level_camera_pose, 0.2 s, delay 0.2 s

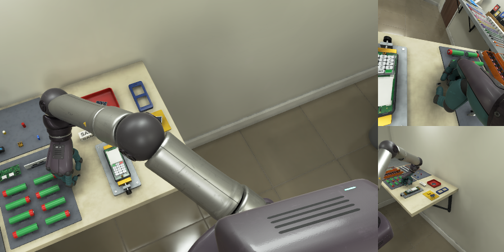R -292 1086 454, 15 99 -2, -14 0 -99, 7, tips 18 31 106, 18 63 108, 6 43 74, -10 40 66, -21 39 60. Base. Camera 1089, 3 87 50, 100 -3 0
R427771364515599498486500401007t500500500i500500500m500500500r500500500l500500500 B500500500

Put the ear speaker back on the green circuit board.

R427770364512599491438500422007i500499500m499500500l501500500
